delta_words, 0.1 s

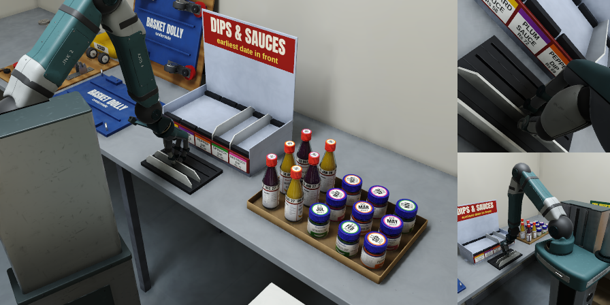R -188 918 1247, -6 99 -13, 67 14 73, 0, tips 15 37 125, 24 51 126, 6 52 124. Base. Camera 963, -2 58 81, 100 3 0

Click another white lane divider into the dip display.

R up 7 near 1 tipaway 0t502514496i499497498m500497499 B500500500
